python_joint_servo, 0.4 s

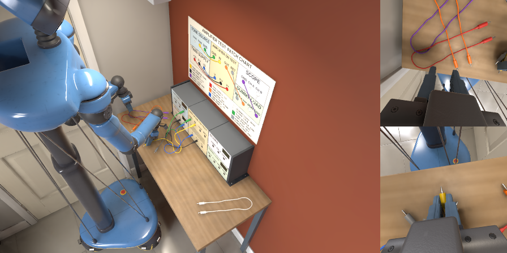R joints -38 12 70 14 -101 -144, 325 40 17, -39 -1 -92, -3 100 0, 11. L joints 12 -22 132 2 -102 -12, 315 258 151, 14 0 -99, -1 -100 0, 30. Torso joints 827. Base. Camera 19 -981 1318, 35 57 -74, 85 -52 0
right.servo_j([-0.661, 0.207, 1.222, 0.237, -1.755, -2.509])
right.gripper.move(0.011)
left.servo_j([0.206, -0.388, 2.299, 0.031, -1.777, -0.208])
left.gripper.move(0.030)
torso.move(0.827)
base.move(0.000, 0.000, 0.000)

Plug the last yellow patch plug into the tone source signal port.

right.servo_j([-0.661, 0.198, 1.272, 0.238, -1.794, -2.499])
right.gripper.move(0.000)
